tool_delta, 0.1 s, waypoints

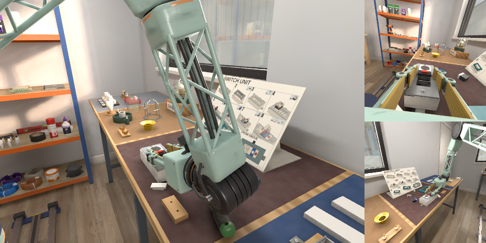R -79 323 623, -47 23 85, 87 0 48, 61. Base. Camera 390, -1 33 94, 100 3 0

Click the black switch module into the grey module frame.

R507501499500499500501 B500501500
